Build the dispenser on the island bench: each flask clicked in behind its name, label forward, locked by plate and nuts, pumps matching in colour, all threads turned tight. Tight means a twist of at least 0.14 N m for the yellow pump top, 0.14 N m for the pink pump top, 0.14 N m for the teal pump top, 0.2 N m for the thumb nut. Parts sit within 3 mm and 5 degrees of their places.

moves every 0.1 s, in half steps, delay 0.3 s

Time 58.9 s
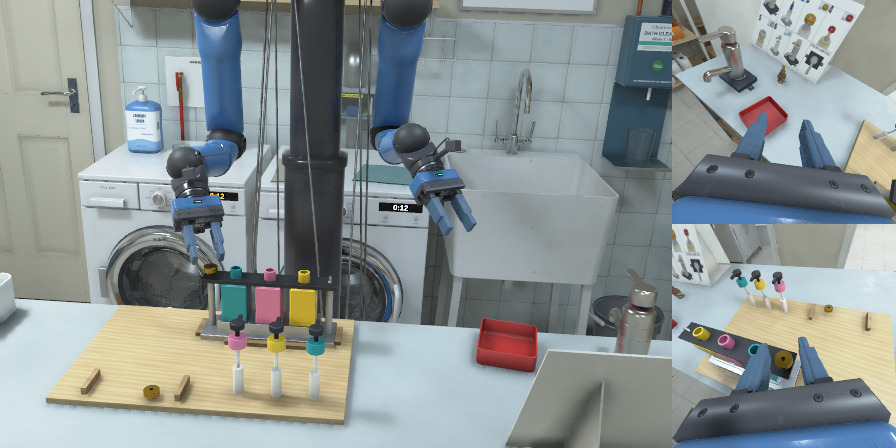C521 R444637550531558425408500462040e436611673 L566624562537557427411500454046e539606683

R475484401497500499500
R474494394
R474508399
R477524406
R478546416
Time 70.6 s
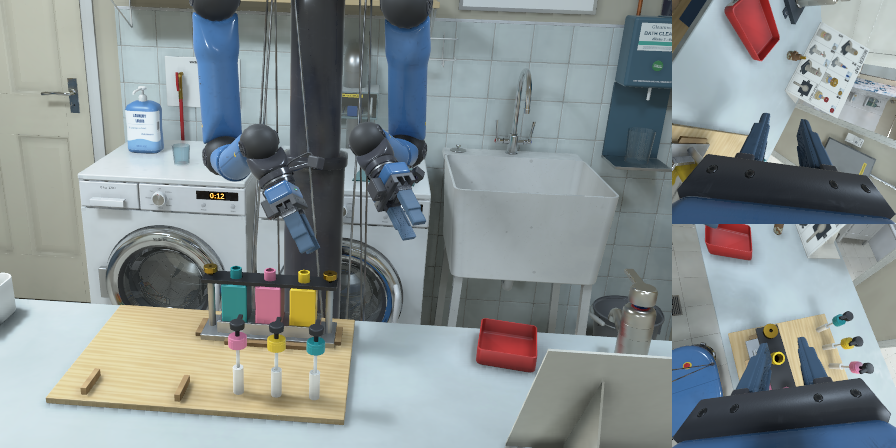C521 R492631549543578455487456411039e438612645 L541622554538557427534418454040e549611667

R449502502501430553500 L464504490491448570500
R450502504504428550500 L465504492495446571500
R450502504505424545500 L464506495499442571500
R450500504502420540500 L462504495503440569500
R448500503502414533500 L462504495506438566500
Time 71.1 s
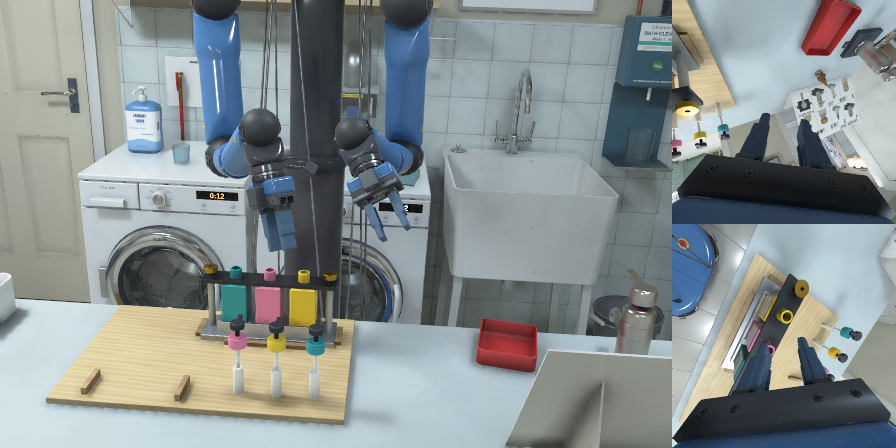C521 R477632550517595472569469434039e442609634 L531623551532569435592461504040e544613654

R449500500500412528500 L464504495509434563500
R451500500499410524500 L462504495512432558500
R449500500498408522500 L462502495515430554500
R451502502499406520500 L462502495519428550500
R455506500499406520500 L462506495522428547500
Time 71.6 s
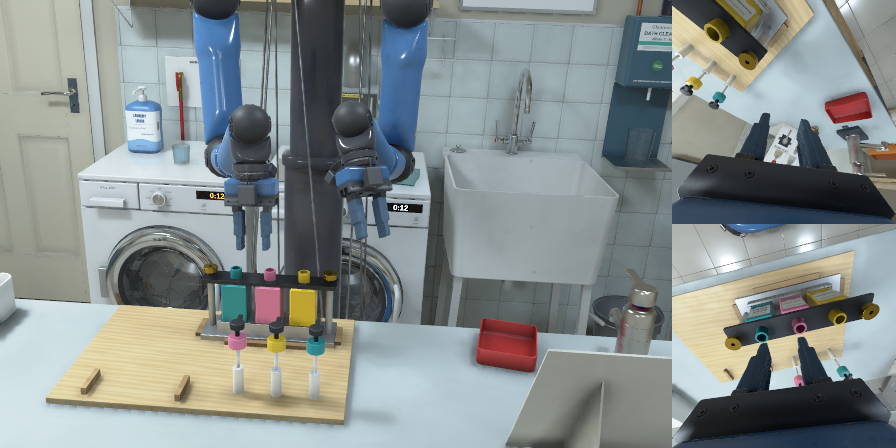C521 R464632551503598480600496497039e441609631 L521624550517586452583513554040e538613642

R459512499496408519500 L464516495520434540500
R464518501498410518500 L463528493519444531500
R471524503500416517500 L464544495517458521500
R477530502504426516500 L468552495515472511500
R482532503511442511500 L475558497516484502500
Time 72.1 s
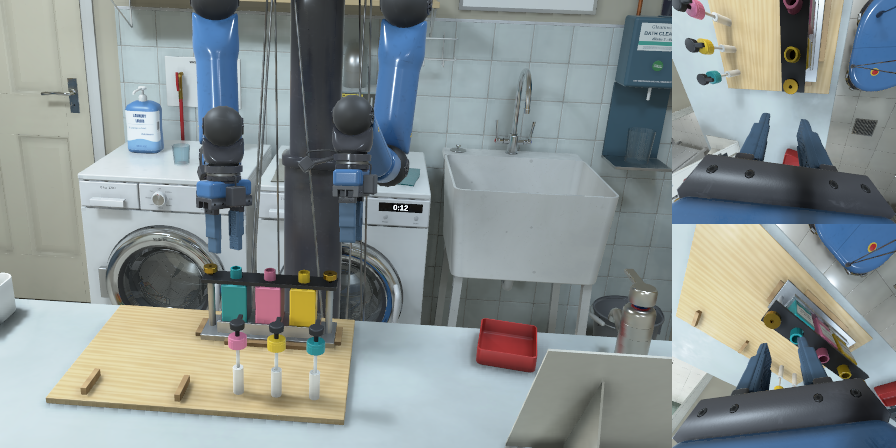C521 R450634550503598480557515581039e437610634 L510627548498597476516524596040e533610627

R486532503516458507500 L481556496516494498500
R493528505517474506500 L489544500518500495500
R498520505519488504500 L497528503517500494500
R500512504513496501500 L500516504513500495500
R500508504509500501500 L501508504507500497500
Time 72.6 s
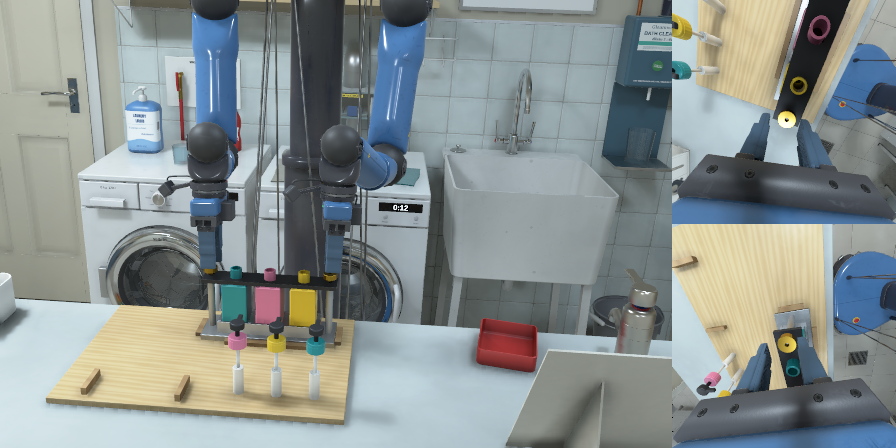C521 R445643551502600491503509600039e436609632 L503642547496600492496508600040e531609622

R501502502 L501502502
hold
hold
hold
R500500500501500502461 L500500500502502499461
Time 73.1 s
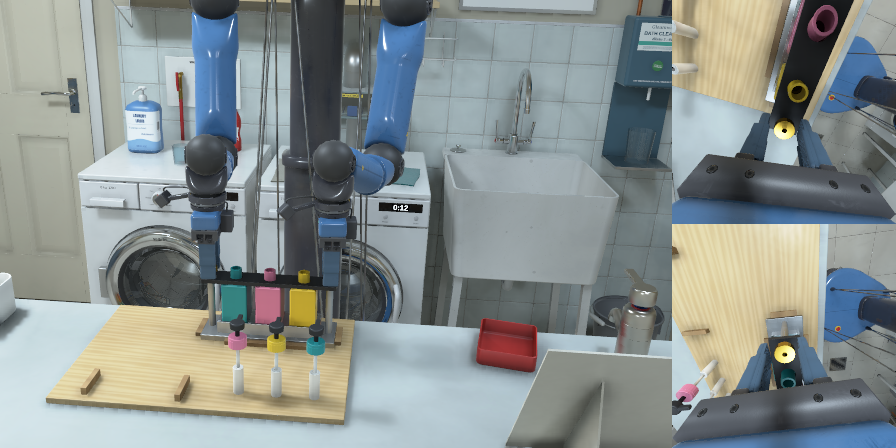C521 R445645552500600500500500600039e437608629 L502645547500600500496500600040e530608620

R500500500501502502500
R500500500500504500500 L500500500500502500500
hold
R500500500500502500500 L500498500500504500500
R500500500500508500500 L500498500500508500500
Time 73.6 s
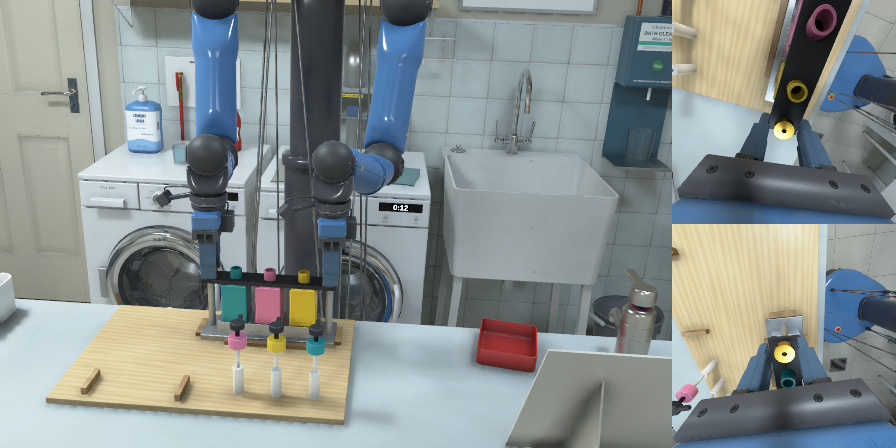C521 R445645552500600500501500600027e437608629 L502645547500600501497499600038e530607619

R500500500500534500500 L500498500500534500500
R500500500500562500500 L500498500500564500500
R500500500500586500500 L500498500500588500500
R500500500500602500500 L500498500500604500500
R500500500500608500500 L500498500500610500500
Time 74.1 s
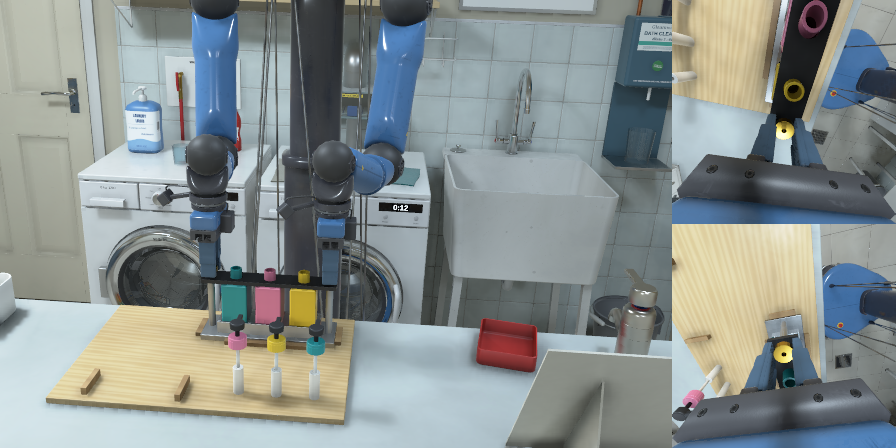C521 R445645552500600500514500599025e437608629 L502645548500600500510500600024e530607619

R500500500500610500500 L500498500500612500500
R500500500500610500500 L500498500500612500500
R500500500500610500500 L499498498500612500500
R500500500500610500500 L499498498500612500500
R500500500500610500500 L499498498500612500500
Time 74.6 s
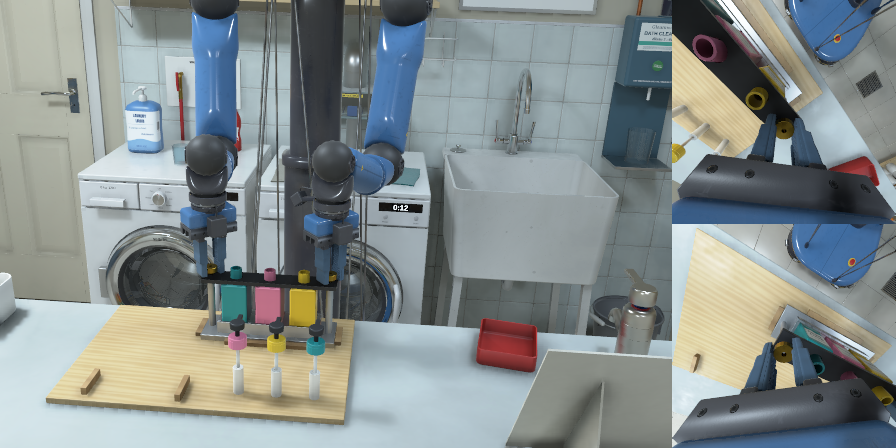C521 R445645552500600500588500547025e437608628 L502645548500600500587500549024e530608620

R500500500500610500500 L499498498500612500500
R500500500500610500500 L500498500500612500500
R500500500500608500500 L500498500498610501500
R500500500500608500500 L499498498500610500500
R500500500500610500500 L499498498500612500500
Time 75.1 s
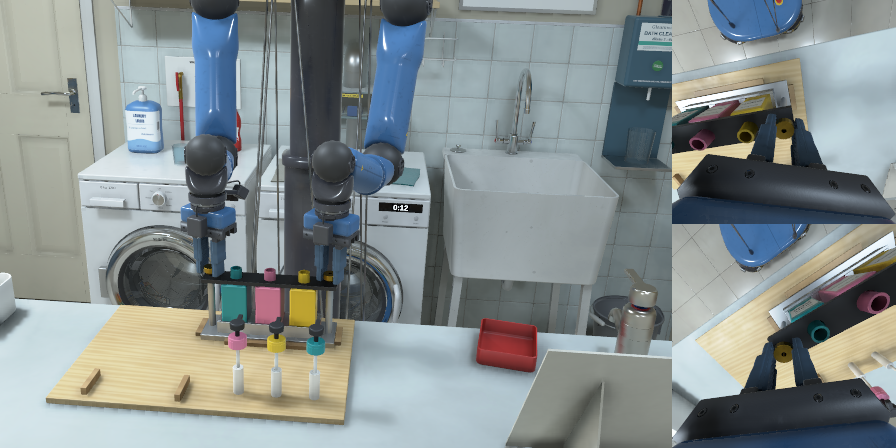C521 R445645552500600500585500447025e436608629 L502645548500600500585500447024e530608619

R500500500500610500500 L499498498500614500500
R500500500500610500500 L499498498500612500500
R500500500500610500500 L500498500498612501500
R500498500500610500500 L500498500500612500500
R500498500500608500500 L500498500500612500500
